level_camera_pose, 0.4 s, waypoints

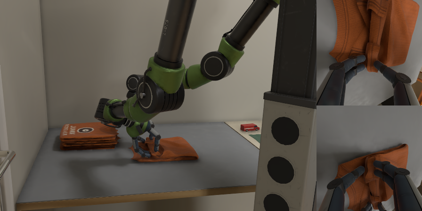R -41 467 1305, 45 89 3, 89 -45 11, 20, tips 0 -19 145, 12 18 147, -12 17 147. L -18 467 1158, 42 89 17, 88 -45 16, 19, tips 0 19 146, 12 -17 147, -12 -17 147. Base. Camera 1307, 0 24 97, 100 -2 0
R490617576545589503589455511020t500500500i500500500m500500500 L495617540542589517588455516019t500500500i500500500m500500500 B500500500

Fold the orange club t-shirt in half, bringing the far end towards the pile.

R488616576540592502591460511030t500495500i500506500m500506500 L493616539538591516590460517030t500506500i500494500m500494500
